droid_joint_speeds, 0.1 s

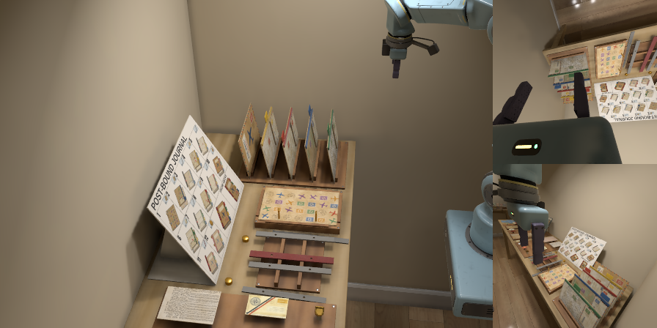R joints 53 7 9 99 -27 88 -69, 350 -291 389, 0 0 -100, 0 100 0, 72. Torso joints 584. Base. Camera 455 1250 1240, 17 -78 -61, -98 -17 -5

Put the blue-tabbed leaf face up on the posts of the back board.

[-0.01, 0.01, 0.00, 0.00, 0.00, -0.02, 0.06, 0.00, 0.000, 0.000, 0.000, 0.00]
